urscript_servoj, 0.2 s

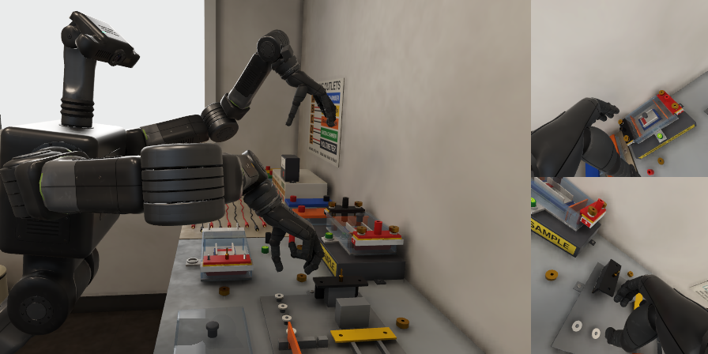R joints 108 43 -103 120 58 -80 88, 492 -151 106, 0 -2 -100, 99 -12 0, 43, tips 15 18 124, 24 75 125, 7 76 125, -10 40 66, -21 39 60. L joints 108 22 -51 74 58 -109 39, 587 144 386, 0 0 -100, -100 0 0, 96, tips 15 12 123, 21 -106 124, 4 -106 125, -13 -107 122, -28 -104 102. Torso joints 220. Base. Camera 326 -903 442, 13 97 -19, 99 -13 3
servoj([1.8923, 0.7574, -1.7944, 2.0922, 1.0089, -1.3883, 1.5342]) # right
rq_move(142) # right
set_thumb([0.015, 0.018, 0.124]) # right
set_index([0.024, 0.075, 0.125]) # right
set_middle([0.007, 0.076, 0.125]) # right
set_ring([-0.010, 0.040, 0.066]) # right
set_little([-0.021, 0.039, 0.060]) # right
servoj([1.8899, 0.3774, -0.8951, 1.2941, 1.0113, -1.8940, 0.6809]) # left
rq_move(0) # left
set_thumb([0.015, 0.012, 0.123]) # left
set_index([0.021, -0.106, 0.124]) # left
set_middle([0.004, -0.106, 0.125]) # left
set_ring([-0.013, -0.107, 0.122]) # left
set_little([-0.028, -0.104, 0.102]) # left
set_torso([0.220])
set_base([0.000, 0.000, 0.0000])

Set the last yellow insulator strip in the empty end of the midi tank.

servoj([1.8820, 0.7269, -1.7875, 2.0266, 1.0197, -1.4854, 1.6571]) # right
rq_move(141) # right
set_thumb([0.015, 0.017, 0.125]) # right
set_middle([0.007, 0.076, 0.126]) # right
set_ring([-0.009, 0.040, 0.066]) # right
